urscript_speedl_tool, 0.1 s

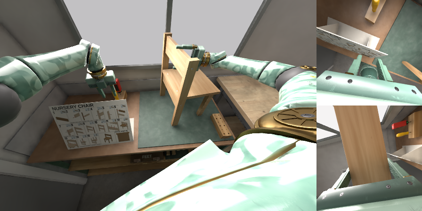R 95 257 528, -100 -2 6, -2 100 0, 95. L -255 384 396, -1 100 2, 96 1 28, 44. Base. Head -29 50. Camera 716, 0 77 64, 100 0 0

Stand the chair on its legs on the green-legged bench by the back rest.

speedl(in_tool([0.000, 0.000, 0.000, 0.00, 0.00, 0.00]), a=5) # right
rq_move(58) # right
speedl(in_tool([0.000, 0.000, 0.000, 0.00, 0.00, 0.00]), a=5) # left
rq_move(153) # left
set_base([0.000, 0.000, 0.00])
set_head([0.00, 0.00])
